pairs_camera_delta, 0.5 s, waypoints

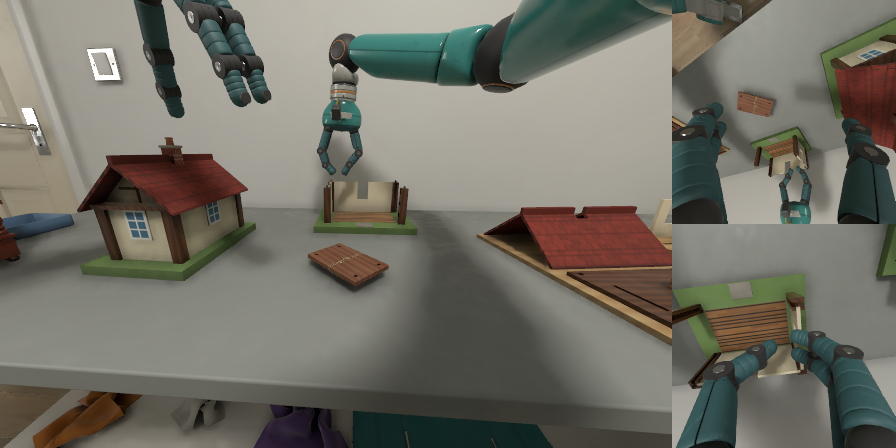R 7 -137 554, -6 94 34, -99 -10 10, 14, tips 0 -16 146, 12 15 147, -12 15 147. L -137 -133 233, 14 85 50, -82 -18 54, 126, tips 0 75 145, 12 -74 147, -12 -74 147. Base. Head -46 18. Camera 184, 0 -95 -31

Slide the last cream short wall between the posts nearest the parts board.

R: position x=+85 y=-8 z=+23 rotation rx=-0.5 ry=+18.4 rz=+5.5 grip=-1 thumb thumb_x=+0 thumb_y=+0 thumb_z=+0 index index_x=+0 index_y=-1 index_z=+0 middle middle_x=+0 middle_y=+0 middle_z=+0 | L: position x=+0 y=+0 z=+0 | base forward=+0 left=+0 turn_left=+0.0
